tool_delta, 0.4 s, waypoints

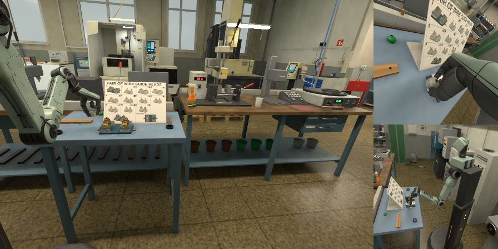R -550 352 1012, -1 100 0, 71 0 70, 16, tips 19 33 148, 20 81 150, 8 54 76, -13 52 68. Base. Camera 1320, 2 37 93, 100 -5 0

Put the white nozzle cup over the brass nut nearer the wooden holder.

R444548493500499500485t500507498i501493498m500500500r500500500 B500500500
